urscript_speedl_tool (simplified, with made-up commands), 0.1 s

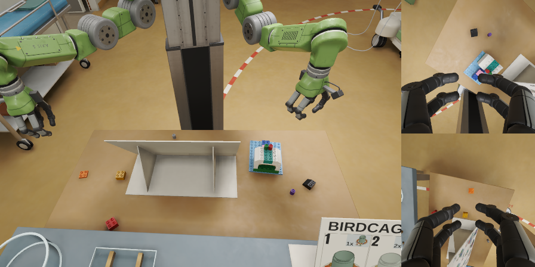R -533 508 531, 0 100 0, -16 0 99, 28, tips 18 -22 147, 18 22 146, -18 22 147, -18 -22 147. L 302 549 588, 0 100 0, -87 0 -49, 30, tips 18 23 131, 18 -23 131, -18 -23 131, -18 23 130. Base. Camera 802, -5 73 68, 100 7 0

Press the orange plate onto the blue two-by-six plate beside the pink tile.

right: speedl(in_tool([0.005, -0.010, 0.006, 0.00, 0.00, 0.00]), a=5)
right: rq_move(199)
right: set_thumb([0.000, 0.000, 0.000])
right: set_index([0.000, 0.000, 0.000])
right: set_middle([0.000, 0.000, 0.000])
right: set_ring([0.000, 0.000, 0.000])
left: speedl(in_tool([0.007, 0.009, 0.003, 0.00, 0.00, 0.00]), a=5)
left: rq_move(193)
left: set_thumb([0.000, 0.000, 0.000])
left: set_index([0.000, 0.000, 0.000])
left: set_middle([0.000, 0.000, 0.000])
left: set_ring([0.000, 0.000, 0.000])
set_base([-0.043, 0.010, 0.06])
